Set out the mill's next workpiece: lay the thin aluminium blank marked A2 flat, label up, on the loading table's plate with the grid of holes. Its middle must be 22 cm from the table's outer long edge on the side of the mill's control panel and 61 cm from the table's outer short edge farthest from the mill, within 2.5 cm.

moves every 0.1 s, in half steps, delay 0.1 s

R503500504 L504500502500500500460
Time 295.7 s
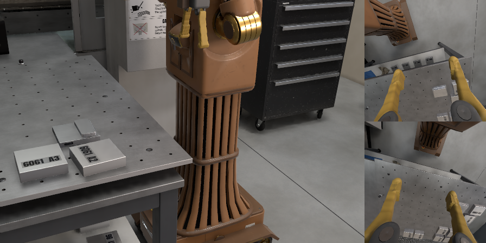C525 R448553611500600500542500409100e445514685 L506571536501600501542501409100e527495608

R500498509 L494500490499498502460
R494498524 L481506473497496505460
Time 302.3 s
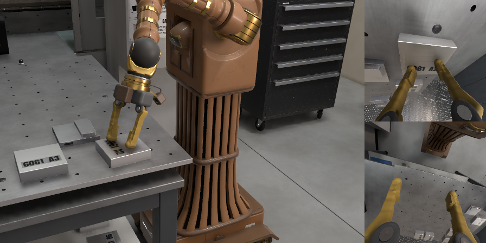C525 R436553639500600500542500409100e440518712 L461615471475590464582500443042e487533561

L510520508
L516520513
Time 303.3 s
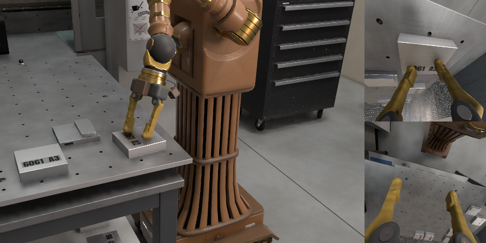C525 R436553639500600500542500409100e440518712 L471615484474589462582500443042e490524568

L499518602
L482518611
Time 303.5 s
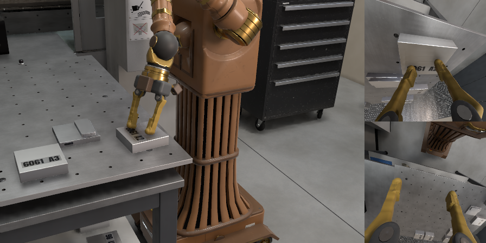C525 R436553638500600500542500409100e440518712 L472615492474589462582500443042e491519575

L465518613
L469518590e482510549
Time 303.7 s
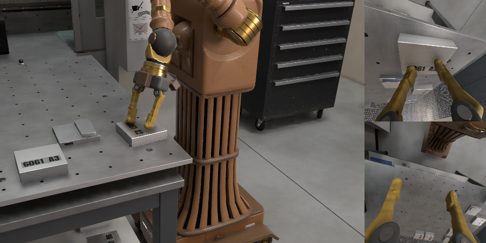C525 R436553638500600500542500409100e440518712 L470615499474589462582500443042e491518578

L469518577
R503500499 L504502500500500500500e482522492
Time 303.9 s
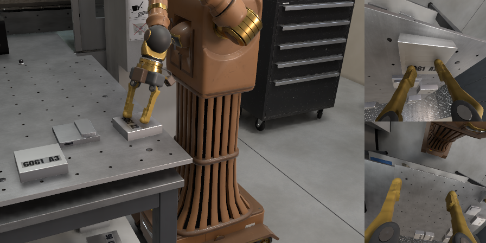C525 R436553639500600500542500409100e440518712 L466615507475589462583500444042e491517587

hold
hold
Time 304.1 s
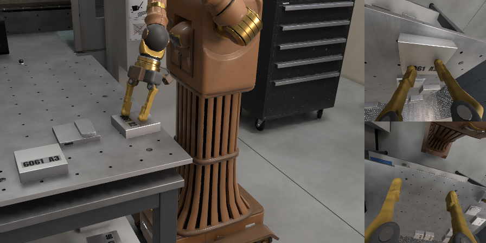C525 R436553639500600500542500409100e440518712 L466615507475589463582500443042e491517587

R504500497
hold
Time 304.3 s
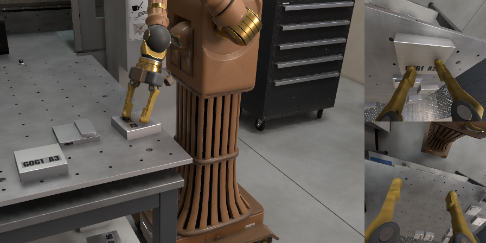C525 R436553638500600500542500409100e440518712 L467615505475589463582500443042e491517585

hold
L505492498e490514490
